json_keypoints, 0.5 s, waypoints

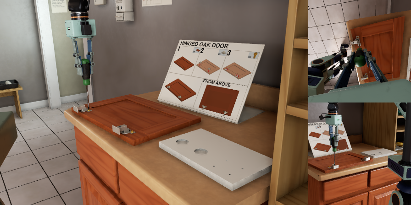R 296 467 188, 0 -2 -100, 88 48 -1, 31. Base. Camera 319 -657 378, 20 93 -29, 98 -22 -3
{"arm": {"points": [295.6, 469.1, 307.7, 273.7, 454.5, 187.9, 317.9, 478.9, 187.5]}, "base": [0.0, 0.0, 0.000]}

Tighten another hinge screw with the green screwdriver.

{"arm": {"points": [295.8, 469.0, 317.0, 283.1, 449.9, 197.3, 308.9, 483.6, 196.7]}, "base": [-0.2, 0.0, 0.000]}
